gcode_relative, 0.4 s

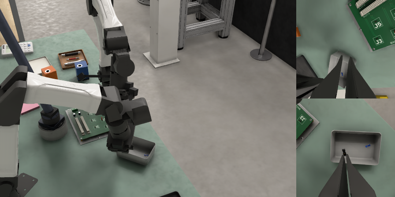R 303 17 111, -8 36 -93, 96 28 3, 4. L 190 63 117, 13 -44 -89, -5 89 -45, 12. Camera 720 -691 916, -34 70 -63, 90 44 0

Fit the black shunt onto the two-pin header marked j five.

T1 G91 G1 X-51.6 Y-6.9 Z10.0 A17.3 B3.7 C5.0 S1.7
T2 G91 G1 X40.7 Y-20.4 Z25.2 A-10.9 B1.2 C13.4 S12.2
